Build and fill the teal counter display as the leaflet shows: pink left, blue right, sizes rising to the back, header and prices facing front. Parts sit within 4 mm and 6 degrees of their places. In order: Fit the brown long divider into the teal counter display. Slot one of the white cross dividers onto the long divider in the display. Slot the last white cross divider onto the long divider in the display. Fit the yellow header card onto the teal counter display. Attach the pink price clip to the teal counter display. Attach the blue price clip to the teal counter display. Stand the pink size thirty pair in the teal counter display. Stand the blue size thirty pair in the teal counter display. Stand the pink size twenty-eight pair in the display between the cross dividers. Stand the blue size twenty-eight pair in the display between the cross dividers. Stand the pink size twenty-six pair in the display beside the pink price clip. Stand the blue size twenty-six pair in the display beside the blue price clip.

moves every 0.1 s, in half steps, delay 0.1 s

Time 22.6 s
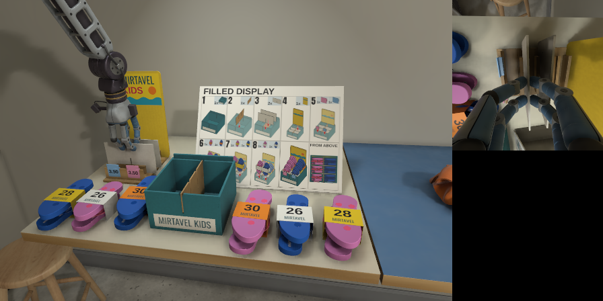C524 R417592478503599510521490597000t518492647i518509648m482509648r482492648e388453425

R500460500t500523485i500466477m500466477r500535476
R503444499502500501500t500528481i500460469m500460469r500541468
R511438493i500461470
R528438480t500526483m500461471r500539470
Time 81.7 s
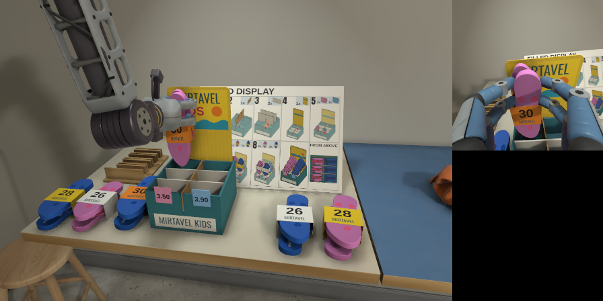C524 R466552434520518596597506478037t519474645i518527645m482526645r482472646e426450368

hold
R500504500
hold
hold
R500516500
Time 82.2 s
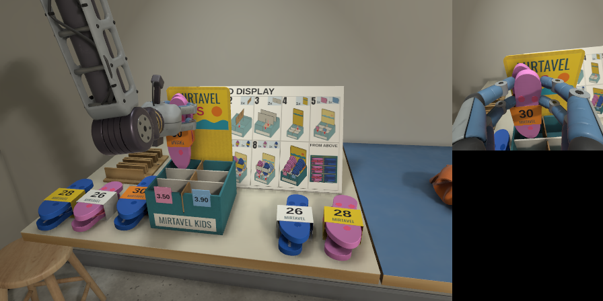C524 R466555434521518596597506478037t519474645i518527645m482526645r482473645e428452369

R500532500
R500550500
R500558500
R500566500
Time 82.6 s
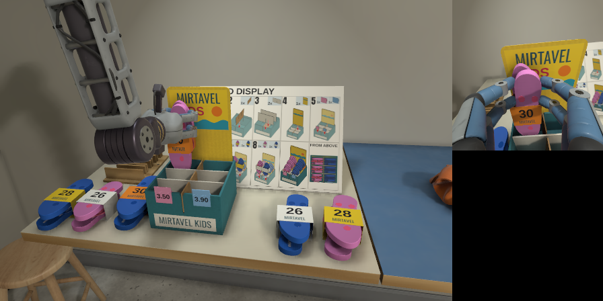C524 R466561434521518596597506478037t519474645i518527645m482526645r482473645e432457369

R498562499
R499554497
R501542498
R501530498i500486496
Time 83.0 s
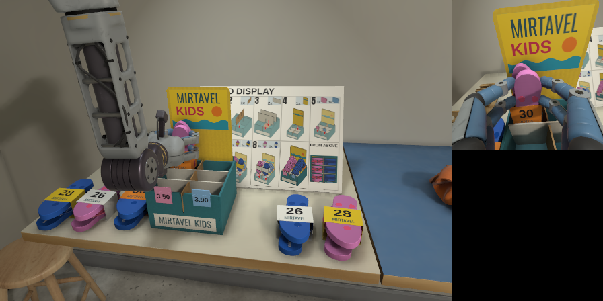C524 R466574433521518596597506478037t519474645i518527645m482526645r482473645e438469371

R500520500
hold
R500502500
hold
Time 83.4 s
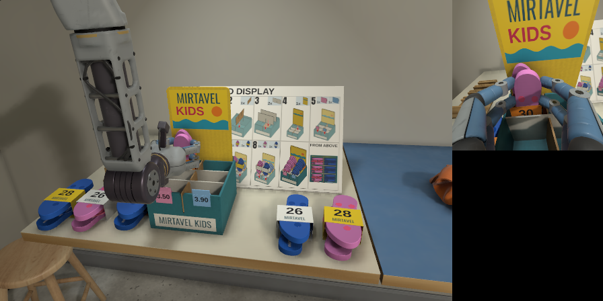C524 R466578433521517596597506478037t519474645i518527645m482526645r482473645e440474371

hold
R500502500t500504499i500493498m500494499r500508498
Rt500499500i500500501m500499500r500501500
Ri500501500m500501500r500499500
hold
Rt500499500i500500499m500501500r500500499
Ri500500499r500500499
Rt500496500i500504500m500504500r500496500
Rt500490501i500509501m500511501r500491501
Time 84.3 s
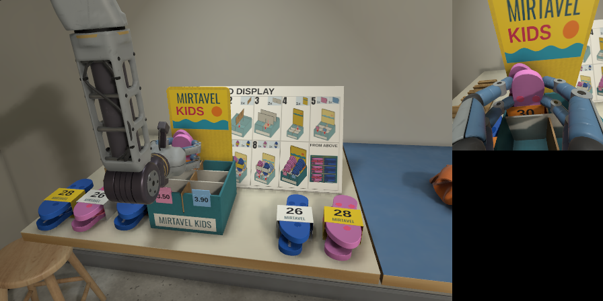C524 R466579433521518596597506478044t519471645i518531645m482529646r482469645e441474371

Rt500488501i500512501m500514500r500488501
Rt500493501i500507501m500513500r500493501
Ri500502500m500506500r500498500
Rm500500501
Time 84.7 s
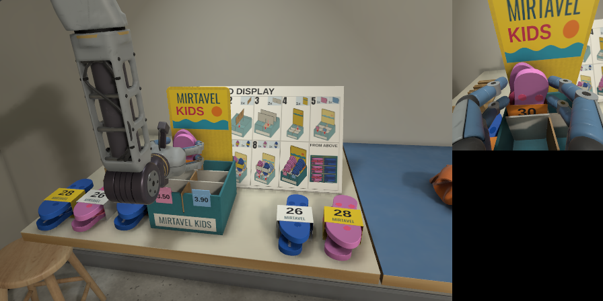C524 R466579433521518596597506478065t519460647i518541647m482544646r482459646e441474371

Rm500497500r500501500
Rm500497500
hold
hold
R497492484t500496500i500503500m500503500r500496500
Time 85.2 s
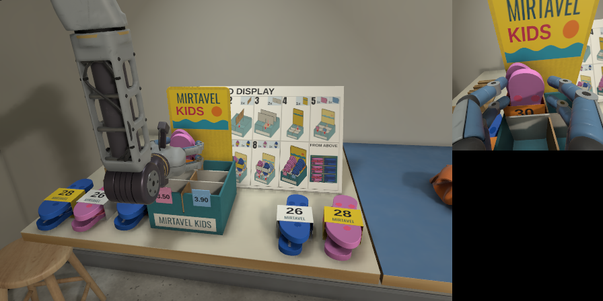C524 R466579433521518596597506478065t519460647i518541646m482541646r482460646e441474371

R492484466t500493500i500507500m500507500r500493500
R488476452494500500500t500491500i500510500m500509500r500490500
R485472457487498502500i500507500r500493500
R483466475478498503500
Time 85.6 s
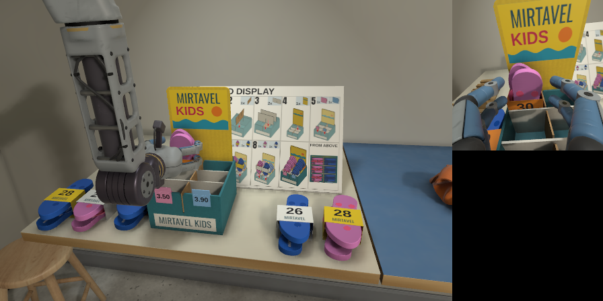C524 R464576427521519596597506477077t519453647i518547646m482547646r482453646e440470366

R482466498471498505500
R479464512466498508500
R480466515462498507500
R478470516460498506500
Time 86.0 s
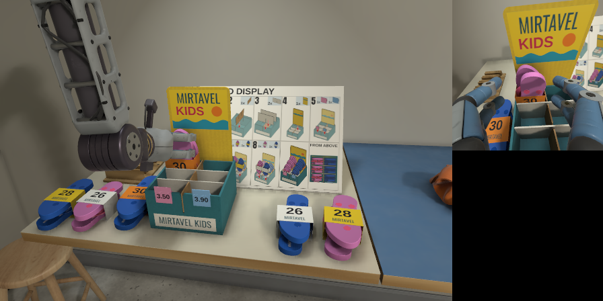C524 R460569425519538591597506478084t519450647i518550646m482550646r482450646e429453365

R477476518462498507500
R477484520461500508500
R474490521461500508500
R472494522462498507500
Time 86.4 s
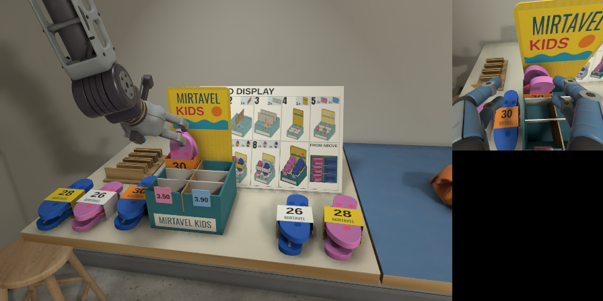C524 R455565428515563576597504477084t519450647i518550646m482550646r482450646e413437371

R474496521462498507500
R477496520465498505500
R479496518469498505500
R482498515473500504500
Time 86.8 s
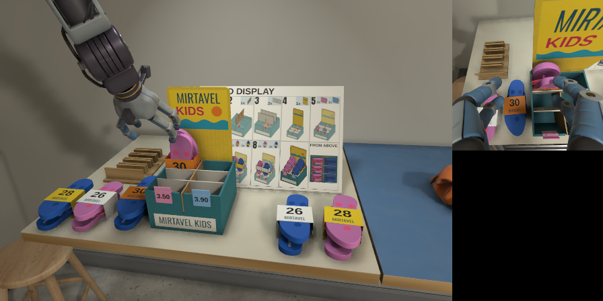C524 R449565432511582557597503478084t519450647i518550646m482550646r482450646e402430378

R485500514475500505500
R485498514480500504500
R487498513482500505500
R486498510482500505500
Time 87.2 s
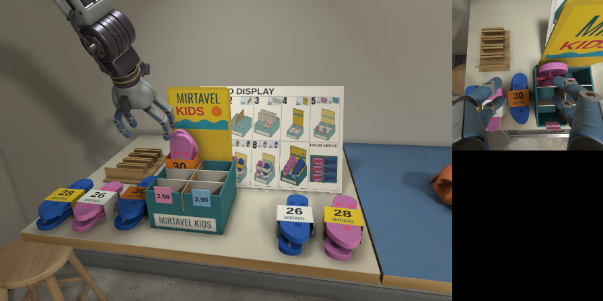C524 R446565435508591541597502478084t519450647i518550646m482550646r482450646e396429382

R487500513480498504500
R486500512480498504500
R485502514478500503500
R480508515475500505500
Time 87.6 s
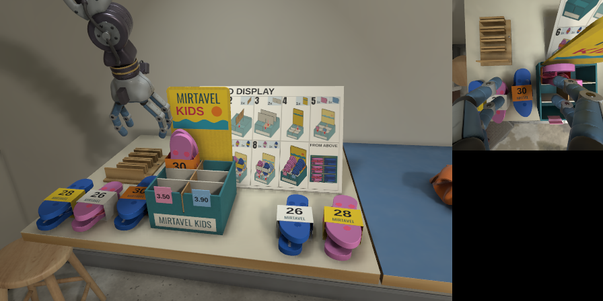C524 R443564437505596528598502478084t519450647i518550646m482550646r482450646e394429386

R477518518471498505500
R477542518467498506500
R477564520462500507500
R479582518467500506500
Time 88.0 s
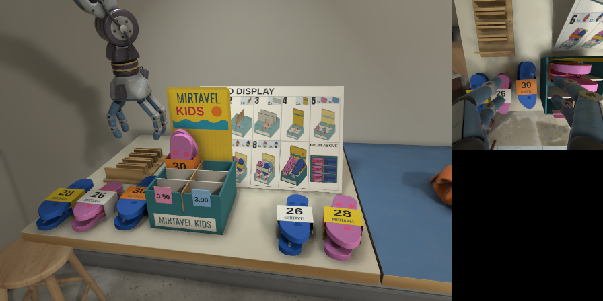C524 R439569440501600508598501479084t519450647i518550646m482550646r482450646e394433395

R480586517471500505500
R484572511480500504500
R491550510487500502500
R497522503494500500500
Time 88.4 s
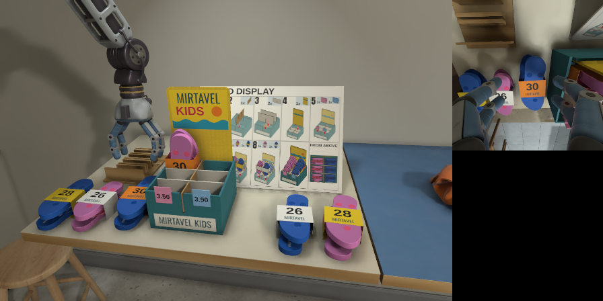C524 R435586443497599486598500479084t519450647i518550646m482550646r482450646e399447411

R497508501
hold
hold
hold
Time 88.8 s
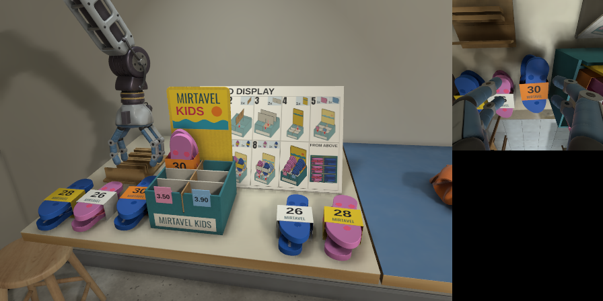C524 R434589443497599483598500479084t519450647i518550646m482550646r482450646e400449413

R504518499
R507536498
R509552499
R506554500
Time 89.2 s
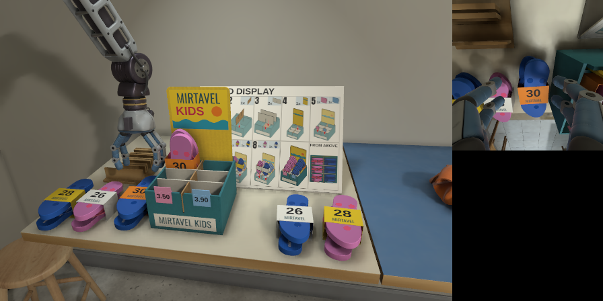C524 R435595443497599483598500479084t519450647i518550646m482550646r482450646e403454415

R507550498
R509536499500500500500
R506530500
R503530499
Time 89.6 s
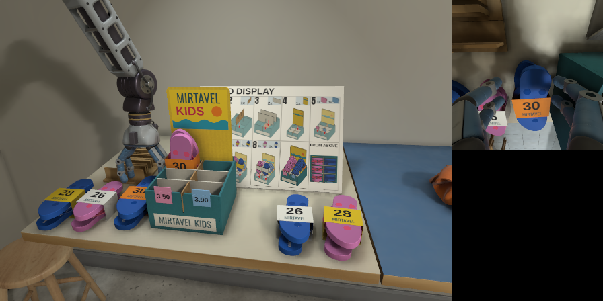C524 R437603443496598483598500479084t519450647i518550646m482550646r482450646e406459418

R501520498
hold
hold
Rt500504500i500498500m500498500r500502500
Rt500507500i500494500m500494500r500506500
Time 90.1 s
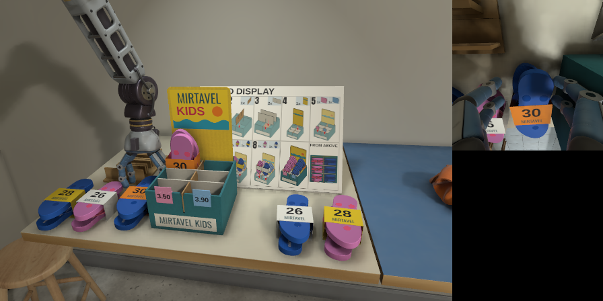C524 R437606442497598483598500479084t519450647i518550646m482550646r482450646e407462419

Rt500510500i500491500m500491500r500509500
Rt500509500i500499500m500489500r500511500
Rt500506500i500502500m500489500r500511500
Rt500506500m500488500r500511500
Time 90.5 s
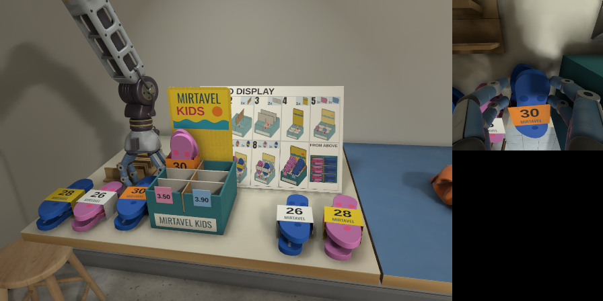C524 R437606442497598483598500479067t519461647i518545646m482541646r482460646e407462419

Rt500508500m500488500r500511500
Rt500510500m500488500r500512500
Rt500504500i500499500m500499500r500501500
Rt500504499i500490500m500490498r500508498
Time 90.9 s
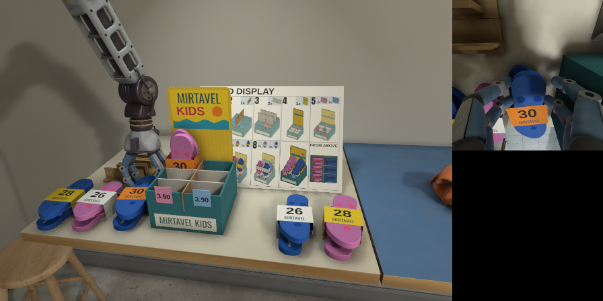C524 R437606442497598483598500479062t519468647i518547646m482535647r482468647e407462419

Rt500509497i500482499m500481495r500515496
Rt500513496i500478497m500475493r500521494
R500496500t500511497i500485498
R499480502i500490499
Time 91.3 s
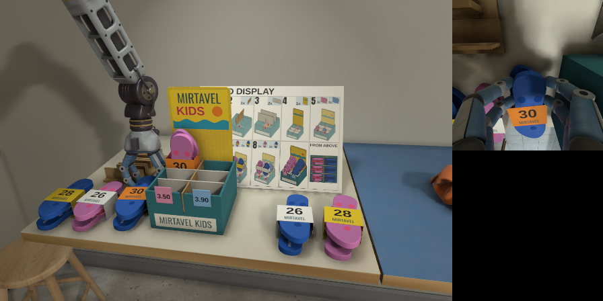C524 R437606442497598483598500479047t519471646i518534646m482533646r482470646e407462419

R497458501502500501500
R494432498504500499500
R491410495509500499500
R487394494516500497500
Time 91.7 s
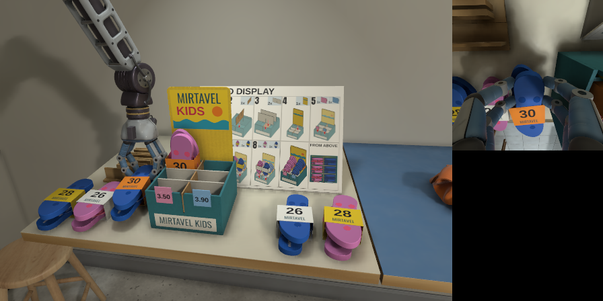C524 R436596442497599486598500479043t519473645i518532646m482531646r482472646e404456416

R485390493520502498500
R484390491523502499500
R487394487528500503500
R497402482534500500500
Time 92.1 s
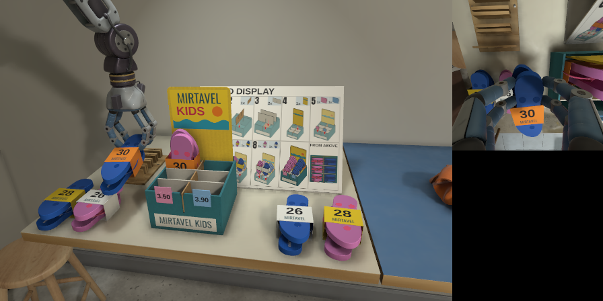C524 R433573441499600502598502479040t519474645i518531646m482529646r482473646e394437402

R509416478535500497500
R524438472532502494500m500482495
R538456466528502490500
R550472464526502492500
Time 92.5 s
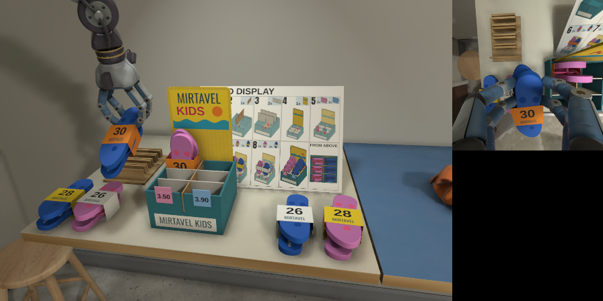C524 R436557437502596526598504479039t519475645i518530646m482529646r482474645e386424385

R552478462524502491500
R554484463523502493500
R555484461523500495500
R555486461525500495500t500505499r500514496
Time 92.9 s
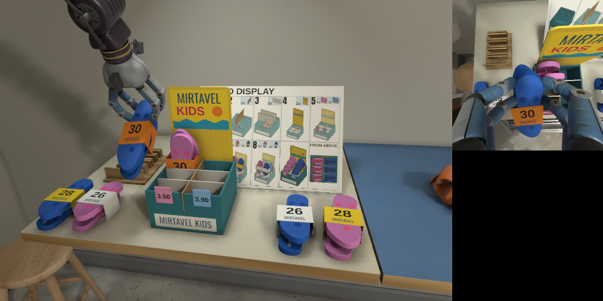C524 R447552429508590544597502478039t519475645i518530646m482528646r482474645e388422375

R555486461529500495500
R557486460534500492500i500494498
R564484458537500491500
R567482455539502492500
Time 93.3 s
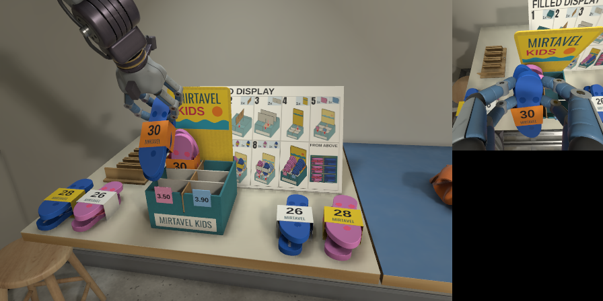C524 R459548422512577563598503478038t519475645i518530646m482528646r482474645e395424368

R567482455538502493500i500495499
R565482456538500493500
R566484459539500492500
R564488466539502492500
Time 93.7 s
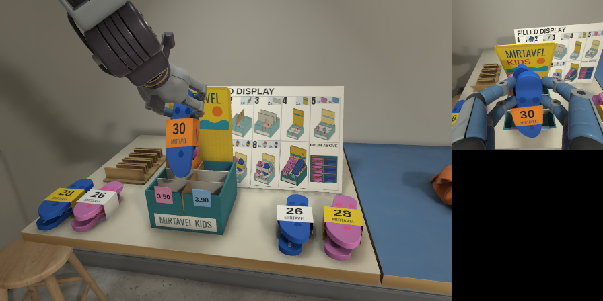C524 R475543412517553583598503478038t519475645i518530645m482528646r482474645e410433356

R559494481538502493500
R546508513533500494500
R533524547529500495500
R518534573525502495500
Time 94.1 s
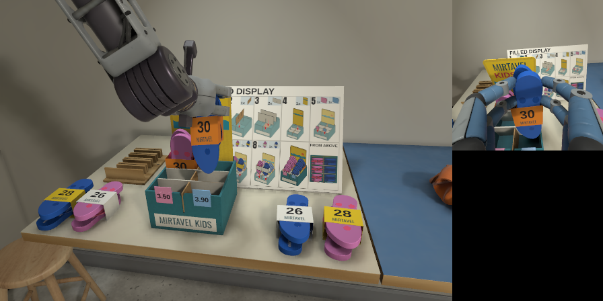C524 R485543412519532593598504479038t519475645i518530645m482528646r482474645e420442352

R509536581520502496500
R503528568514500496500
R502520547509500499500
R499510523
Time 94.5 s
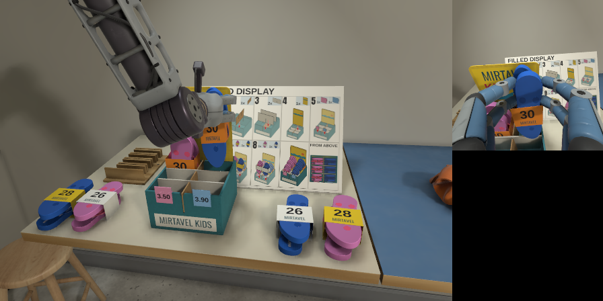C524 R487550428520519596598504479038t519475645i518530645m482528646r482474645e431454362

hold
hold
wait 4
R498498499503502503500
R497500501504504506500
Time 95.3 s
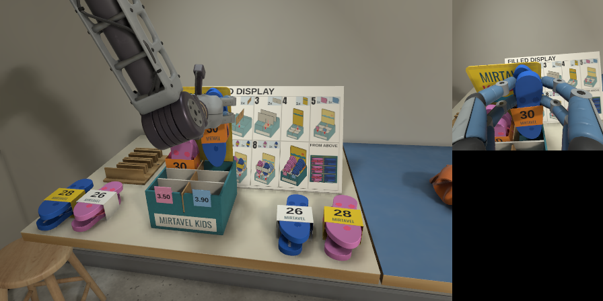C524 R487550429520519596598504479038t519475645i518530645m482528646r482474645e431455363

R497508501
R497516501501502503500
R498518499
R497516501502500501500
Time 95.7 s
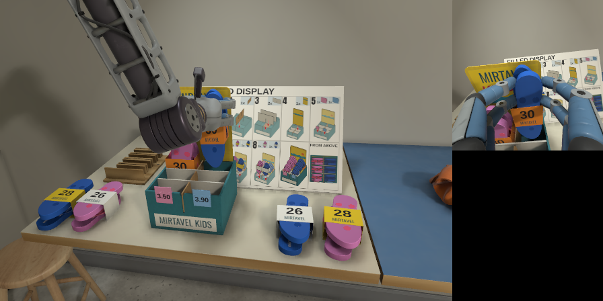C524 R487552429522517596597508477038t519475645i518530645m482528646r482474645e432456363

R500510500
hold
hold
hold
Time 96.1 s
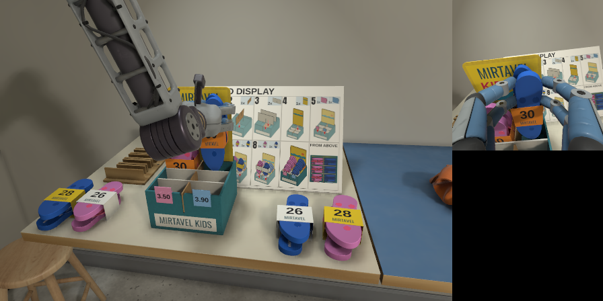C524 R487554429522517596597508477038t519475645i518530645m482528646r482474645e433458363

R500514500
R500532500i500494499
R500550500t500504499
R500558500
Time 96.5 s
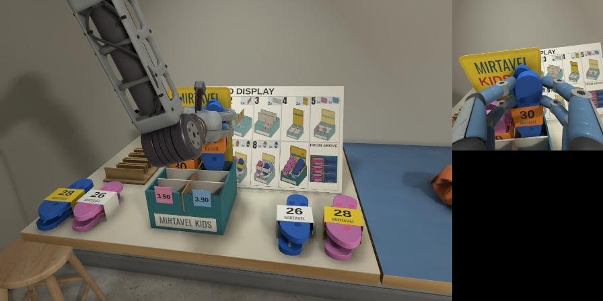C524 R487559429522517596597508477038t519475645i518530645m482528646r482474645e435461364

R500566500
R498564499i500495499
R499554497
R501540498
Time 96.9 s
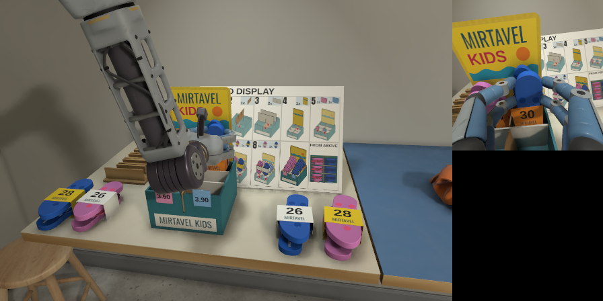C524 R487572429522517596597508477038t519475645i518529645m482528646r482474645e441471364

R500528500
R500520500
R500512500
hold
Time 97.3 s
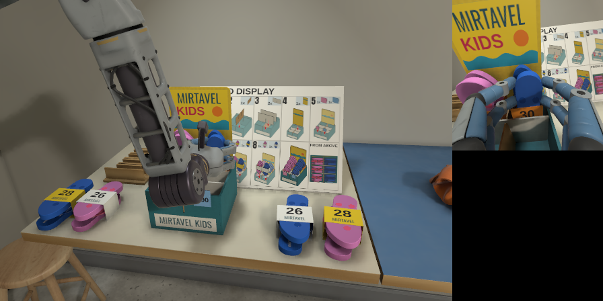C524 R487578429522517596597508477038t519475645i518529645m482528646r482474645e443477365

hold
Rt500503499i500496499m500487497r500511497
Rt500501500i500499500m500496499r500504499
Rt500499500i500501500m500501500r500499500
hold
Rt500499500i500501500
Rt500499500m500501500r500499500
Rt500497500i500503500m500502500r500498500
Rt500491500i500507500m500506500r500492500
Rt500488501i500511501m500511501r500487501
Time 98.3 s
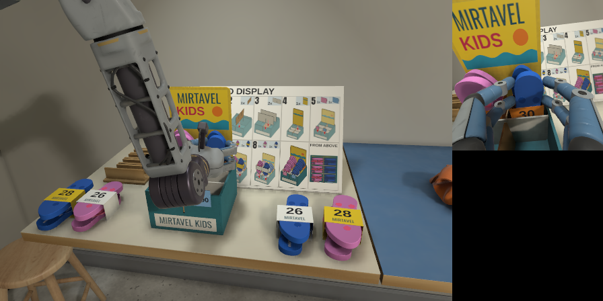C524 R487578429522517596597508477044t519472646i518532646m482531646r482471646e443478365

Ri500508501m500509501r500490501
Ri500504500m500504500
Ri500499500r500499500
hold
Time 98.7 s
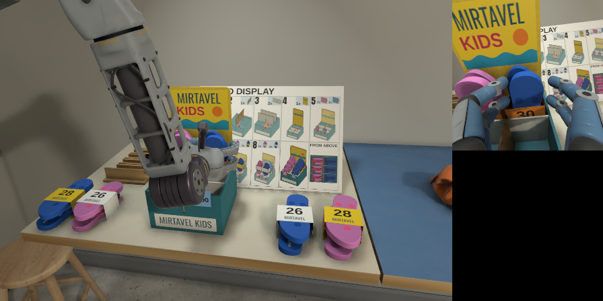C524 R487578429522517596597508477065t519460647i518542646m482541647r482459647e443478365

hold
R497496489t500498500i500501500m500502500r500499500
R495492475
R493486462
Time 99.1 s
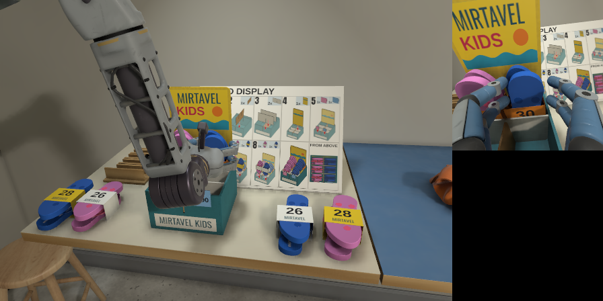C524 R486578428522517596597508477065t519460647i518541646m482540646r482459647e443477364

R490486459r500499500
R491486463
R494490473
R499494485
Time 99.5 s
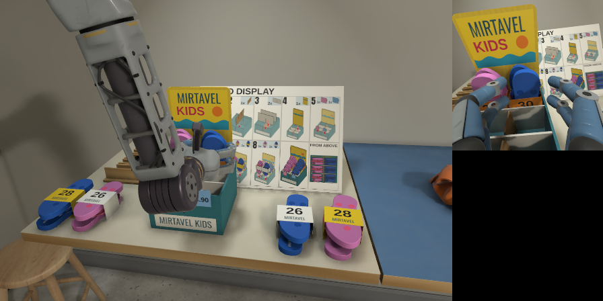C524 R485575420522517596597508476067t519458647i518542646m482542646r482459646e442474358

hold
hold
hold
B503498498
B510490491
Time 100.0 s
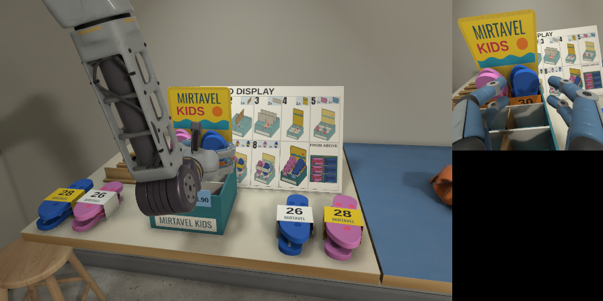C524 R484574418522517596597508477067t519458647i518542646m482542646r482458646e442473357

B521479482
B532470473
B539464466
B544461463
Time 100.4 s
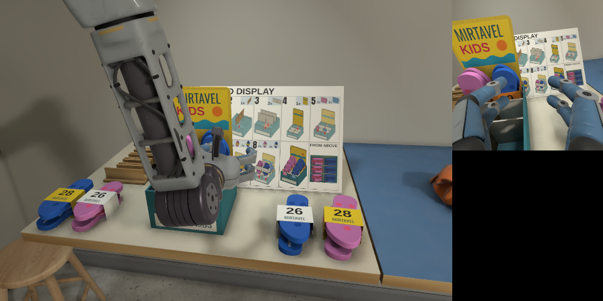C524 R499574407526517595596508472067t519458647i518542646m482542646r482458646e454474348

B546462463
R499500502 B544466465
B537472470
B528480478
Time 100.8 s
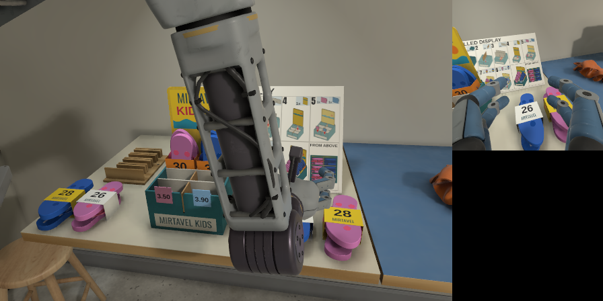C524 R532574381537517592592508462067t519458647i518542646m482542646r482458646e481473327

B516489487
hold
hold
hold
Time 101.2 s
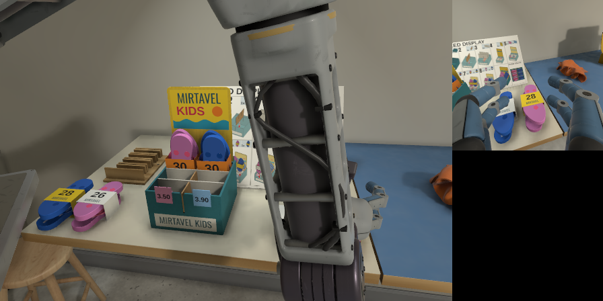C524 R544574369541517590590508458067t519458647i518542646m482542646r482458646e491473318

hold
hold
R501500503493500502500
R504498506485498506500
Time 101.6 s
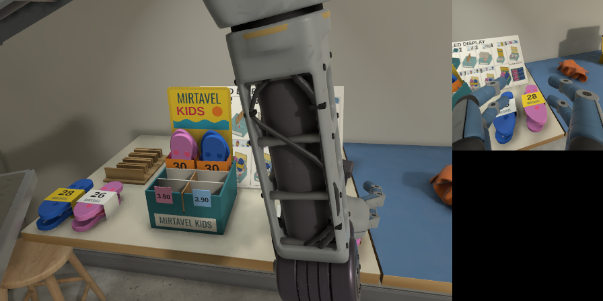C524 R544574370540517590590508458067t519458647i518542646m482542646r482458646e490473318

R508496509476496509500
R512496508469496511500
R511494510465498512500
R513496513462498513500
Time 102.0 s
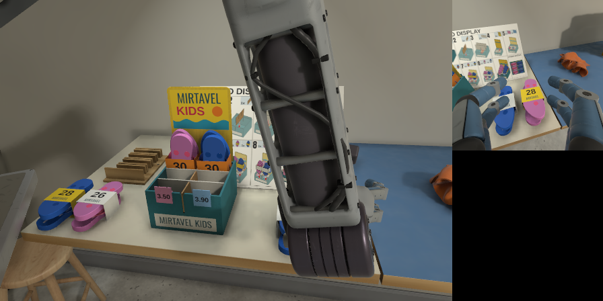C524 R545574371537533587591507459067t519458647i518542646m482542646r482458646e487466321

R513496513462496513500
R513496513462496513500
R512496514460496512500
R513496519460496512500
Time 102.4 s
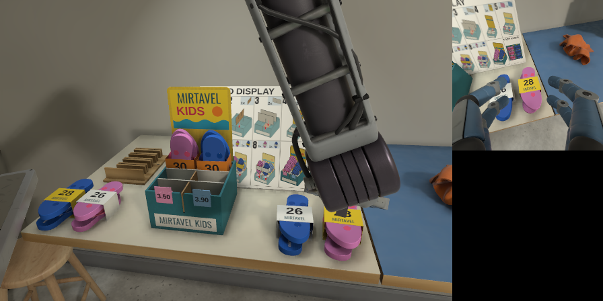C524 R548574374530561573591504460067t519458647i518542646m482542646r482458646e480454331

R516498522462496513500
R515502526464498513500
R515504530465498512500
R516504535467496510500
